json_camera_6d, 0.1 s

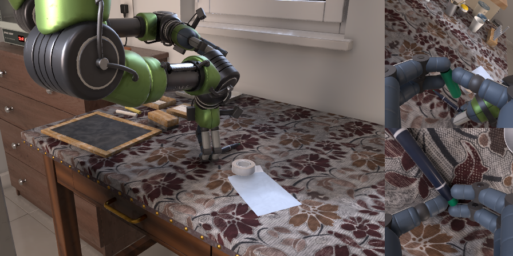R 33 72 949, 1 93 36, 24 35 -91, 1, tips 0 -10 128, 12 11 131, -12 6 130. L 78 -177 994, 81 51 -28, -33 1 -94, 3, tips 0 12 129, 12 -7 130, -12 -11 130. Camera 418, -1 -93 -37
{"right": {"position": [0.033, 0.072, 0.949], "rotation": [0.971, -0.092, 0.219, 0.237, 0.352, -0.905], "gripper": 0.001, "thumb": [0.000, -0.010, 0.128], "index": [0.012, 0.011, 0.131], "middle": [-0.012, 0.006, 0.130]}, "left": {"position": [0.078, -0.177, 0.994], "rotation": [0.479, -0.860, -0.177, -0.328, 0.012, -0.945], "gripper": 0.003, "thumb": [0.000, 0.012, 0.129], "index": [0.012, -0.007, 0.130], "middle": [-0.012, -0.011, 0.130]}}

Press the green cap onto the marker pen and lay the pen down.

{"right": {"position": [0.031, 0.052, 0.937], "rotation": [0.969, -0.118, 0.217, 0.246, 0.367, -0.897], "gripper": 0.000, "thumb": [0.000, -0.005, 0.126], "index": [0.012, 0.004, 0.128], "middle": [-0.012, 0.004, 0.129]}, "left": {"position": [0.089, -0.158, 0.984], "rotation": [0.549, -0.830, -0.099, -0.289, -0.077, -0.954], "gripper": 0.000, "thumb": [0.000, 0.008, 0.127], "index": [0.012, -0.005, 0.129], "middle": [-0.012, -0.004, 0.125]}}
